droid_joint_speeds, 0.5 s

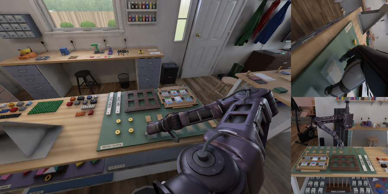R joints 56 95 -99 135 26 -20 6, 327 -273 27, 36 -20 -91, 48 88 0, 44, tips 13 1 105, 13 78 106, 5 36 62, -9 34 55, -18 33 50. Torso joints 637. Base. Camera 115 -57 566, 59 -48 -65, -63 -77 0

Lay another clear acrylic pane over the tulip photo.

[0.00, 0.00, 0.00, 0.00, 0.00, 0.00, 0.00, 0.53, -0.001, 0.005, 0.000, 0.000, -0.009, -0.002, 0.000, 0.000, 0.000, 0.000, 0.000, 0.000, 0.000, 0.000, 0.000, 0.000, 0.000, 0.000, 0.000]
